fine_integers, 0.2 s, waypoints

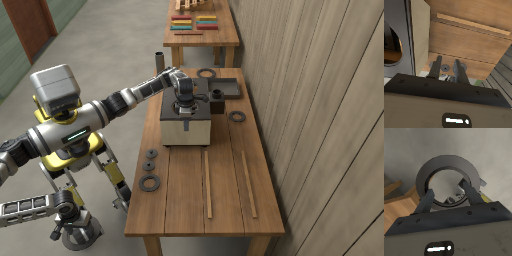R 357 -165 64, 0 0 -100, -71 -71 0, 71. L 331 398 256, 0 0 -100, 74 -68 1, 30. Base. Camera 1017 -172 1065, -55 48 -68, 66 75 -1
35677,-16541,6369,28999,-11987,9,7071,33075,39832,25636,28705,12620,38,2961,0,0,0

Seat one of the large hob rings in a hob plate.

35667,-16524,6530,28998,-11984,16,7448,33052,39848,25638,28698,12619,44,2961,0,1,-15
